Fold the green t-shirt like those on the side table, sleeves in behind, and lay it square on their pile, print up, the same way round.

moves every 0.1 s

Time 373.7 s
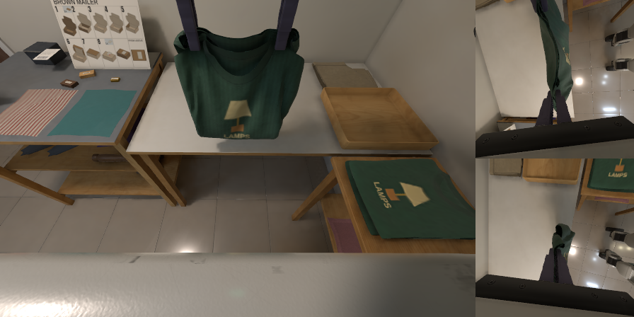C556 R525548362500598521500521402005e574512300 L475549362500598521499521402008e425499295 E500556

B552500500
B559500499
B563500499
B564500500
B563500500
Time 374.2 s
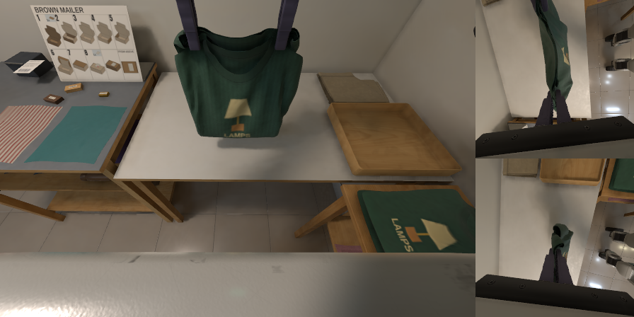C556 R525549362500598520500520402005e574512300 L475549362500598520500520402008e425499295 E500556

B561500500
B556500500
B549500500
B541500499
B531500499
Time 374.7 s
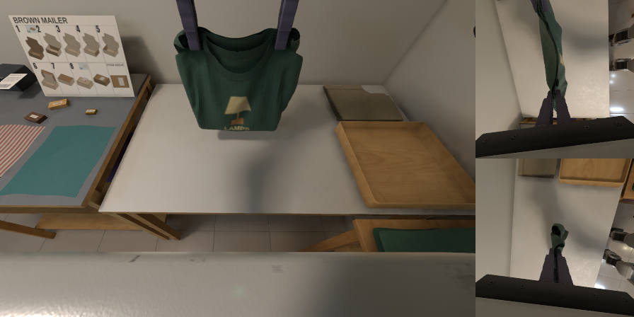C556 R525549362500598520500520402005e574512299 L475549362500598520500520402008e425499295 E500556

B520500500
hold
hold
hold
hold
